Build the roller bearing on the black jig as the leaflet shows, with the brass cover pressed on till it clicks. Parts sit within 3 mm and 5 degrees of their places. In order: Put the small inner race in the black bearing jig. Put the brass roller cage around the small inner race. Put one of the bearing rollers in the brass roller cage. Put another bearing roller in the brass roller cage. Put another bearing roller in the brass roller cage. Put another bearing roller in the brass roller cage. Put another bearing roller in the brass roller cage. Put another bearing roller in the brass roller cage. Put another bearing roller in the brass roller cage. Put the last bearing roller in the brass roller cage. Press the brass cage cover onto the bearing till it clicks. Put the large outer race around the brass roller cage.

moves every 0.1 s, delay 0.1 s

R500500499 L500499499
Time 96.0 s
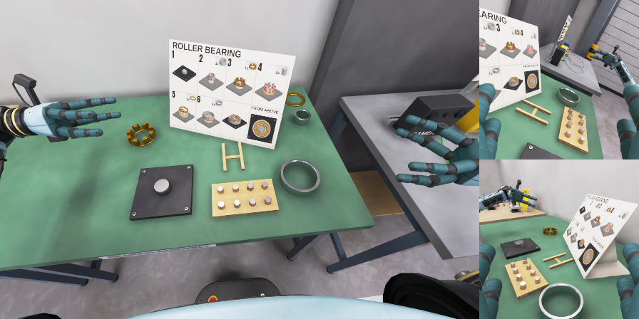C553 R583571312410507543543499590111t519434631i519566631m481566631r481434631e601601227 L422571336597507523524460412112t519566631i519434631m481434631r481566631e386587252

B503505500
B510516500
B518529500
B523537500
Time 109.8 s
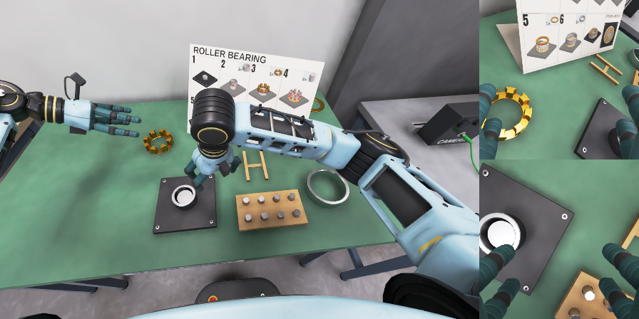C553 R487601319488598518583500555078t519452631i519547631m481547631r481453631e567571307 L423592353571560536563467430112t519565631i519435631m481435631r481565631e385579259

R569473509501509500500e564473491 L503530526492490521500
R570473506501508500500 L505529525492490521500
R570473504501508500500 L505528525492490522500
R570474501501508500500e560476472 L505528522493490522500
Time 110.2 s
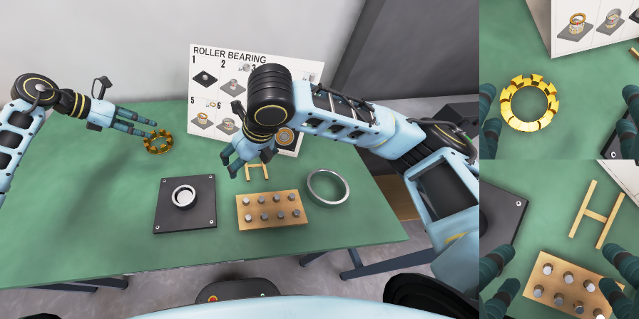C553 R506593321489597521587500549078t519452631i519547631m481547631r481453631e582565304 L424601360555575537575475439112t519565631i519435631m481435631r481565631e387578265

R570474498501509500500e559474466 L504528520493490522500
R569473495501509500500e557474460 L504529516493490521500
R569473492501510500500 L504528513493491520500
R569473490501510500500 L503526508494492518500
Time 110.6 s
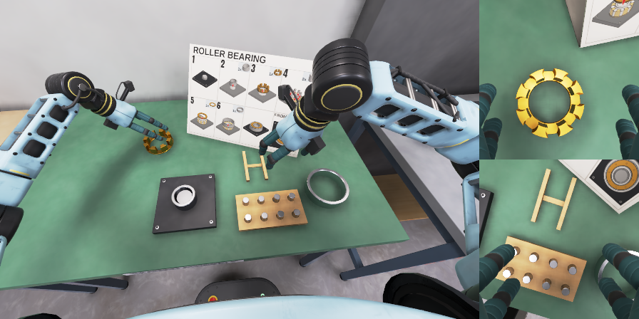C553 R530584321490597524592500539078t519452631i519547631m481547631r481453631e606557290 L424612367530589533586490450112t519565631i519435631m481435631r481565631e394577275

R568473488502510500500 L502522504495494515500
R568473486502509500500 L501514502
R567474484501509500500 L501508500499498505500
R567474481501509500500 L500502499
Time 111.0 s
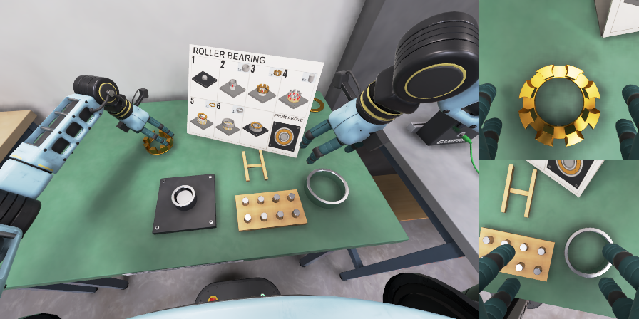C553 R552576317491596527596500530078t519452631i519547631m481547631r481453631e620551270 L424618369516594530589499454112t519565631i519435631m481435631r481565631e397577278

R566474480501509500500
R564474478502509500500
R560475478502509500500
R549479481501507500500
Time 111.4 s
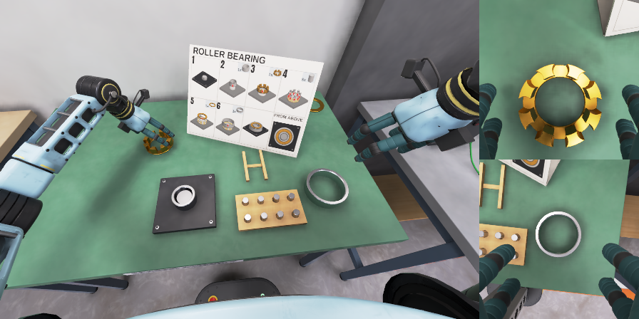C553 R572568311493595530598500520078t519452631i519547631m481547631r481453631e626543244 L424618369516594531589500455112t519565631i519435631m481435631r481565631e397577278

R537485485500505500500
R521491491
hold
R503498498500501499500
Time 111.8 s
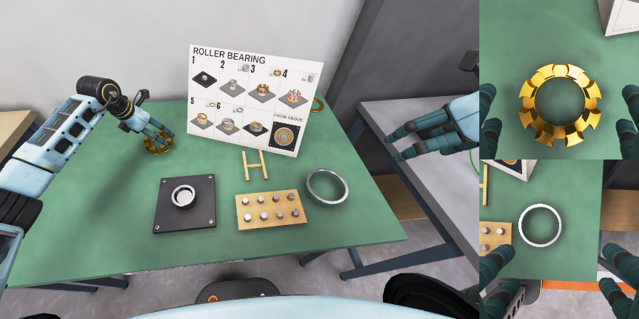C553 R582564308494595530599501516078t519452631i519547631m481547631r481453631e625541233 L424618369516594531589500455112t519565631i519435631m481435631r481565631e397577278

hold
hold
hold
hold
R500500499
